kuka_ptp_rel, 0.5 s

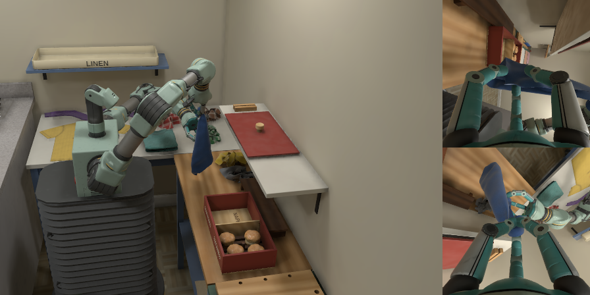R joints 151 15 -122 76 -45 95 96, 435 0 408, 2 43 -90, -21 89 41, 0, tips 0 -6 148, 5 3 148, -8 5 149. L joints 100 58 -86 126 -87 31 23, 471 61 247, 35 -87 -34, 57 -9 82, 34, tips 0 25 147, 21 -13 147, -21 -12 147. Torso joints 207. Base. Camera 127 -1621 1156, 22 85 -49, 97 -22 4

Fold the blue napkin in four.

R: GRIP(34.7)
L: GRIP(20.3)
L: SET_thumb({thumb_x 0.0, thumb_y -8.8, thumb_z 0.0})
L: SET_index({index_x -6.1, index_y 3.8, index_z 0.0})
L: SET_middle({middle_x 6.6, middle_y 3.8, middle_z 0.0})
